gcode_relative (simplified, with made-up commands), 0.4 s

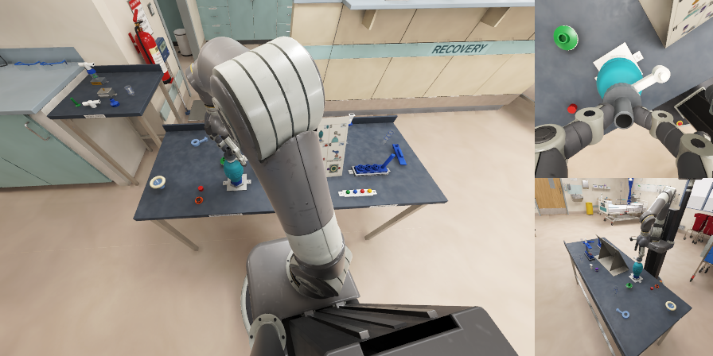R 537 189 252, -4 -4 -100, -67 -74 6, 16, tips 0 -21 175, 30 96 176, 0 18 177, -30 94 176. Base. Camera 10 142 781, 55 -12 -82, -21 -98 0

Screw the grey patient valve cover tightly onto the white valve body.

G91 G1 X0.1 Y-0.2 Z-7.1 A0.0 B0.0 C0.0 S1.3
